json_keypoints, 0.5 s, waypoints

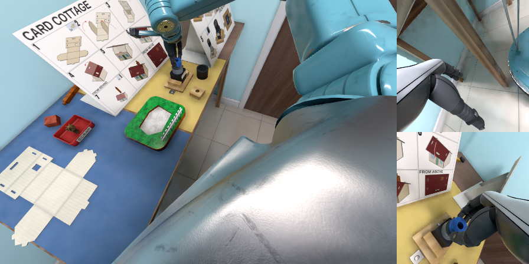R 584 -327 886, 0 0 -100, 65 -76 0, 33, tips 15 21 124, 22 69 125, 4 69 126. L 108 347 508, 0 0 -100, -94 34 0, 96, tips 15 12 123, 21 -106 124, 4 -106 125. Base. Camera 160 -44 1236, 34 -32 -89, -69 -72 0
{"right": {"points": [584.5, -327.1, 1005.7, 567.3, -307.0, 885.7, 601.4, -347.2, 885.7], "thumb": [15.0, 21.3, 124.1], "index": [21.6, 68.8, 125.4], "middle": [3.7, 69.3, 125.7]}, "left": {"points": [108.6, 346.4, 627.6, 53.6, 366.3, 507.8, 162.9, 327.2, 507.4], "thumb": [15.2, 12.0, 123.1], "index": [21.2, -105.7, 124.2], "middle": [4.1, -106.2, 125.3]}, "base": [0.0, 0.0, 0.000]}

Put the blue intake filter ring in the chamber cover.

{"right": {"points": [585.2, -327.9, 993.5, 572.9, -313.3, 873.5, 597.4, -342.3, 873.5], "thumb": [16.1, 31.8, 122.2], "index": [21.2, 62.4, 124.1], "middle": [3.8, 64.5, 124.5]}, "left": {"points": [108.5, 346.2, 627.4, 53.6, 366.2, 507.6, 162.8, 327.1, 507.2], "thumb": [15.2, 11.9, 123.1]}, "base": [-0.1, -0.2, 0.000]}
